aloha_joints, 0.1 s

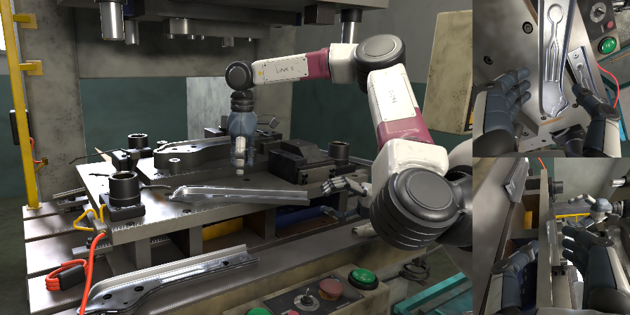R joints 120 7 53 100 -74 37 -10, 550 230 9, 14 99 0, 0 0 100, 35, tips 0 -27 145, 23 26 146, 0 26 146, -23 26 146. L joints 149 -13 -67 88 52 -81 -72, 581 460 96, 0 0 -100, -99 14 0, 69, tips 0 44 145, 23 -42 147, 0 -43 147, -23 -42 147. Torso joints 101. Camera -344 541 380, 96 -7 -27, -7 -100 1
[2.598, -0.235, -1.163, 1.532, 0.916, -1.410, -1.250, 0.55, 0.000, 0.044, 0.145, 0.023, -0.042, 0.147, 0.000, -0.043, 0.147, -0.023, -0.042, 0.147, 2.091, 0.114, 0.926, 1.744, -1.300, 0.654, -0.169, 0.28, 0.000, -0.027, 0.145, 0.023, 0.026, 0.146, 0.000, 0.026, 0.146, -0.023, 0.026, 0.146, 0.101]

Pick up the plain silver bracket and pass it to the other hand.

[2.598, -0.234, -1.163, 1.532, 0.916, -1.410, -1.250, 0.55, 0.000, 0.045, 0.145, 0.023, -0.042, 0.147, 0.000, -0.043, 0.147, -0.023, -0.043, 0.147, 2.080, 0.063, 0.940, 1.691, -1.280, 0.643, -0.165, 0.28, 0.000, -0.028, 0.145, 0.023, 0.026, 0.146, 0.000, 0.026, 0.146, -0.023, 0.026, 0.146, 0.101]
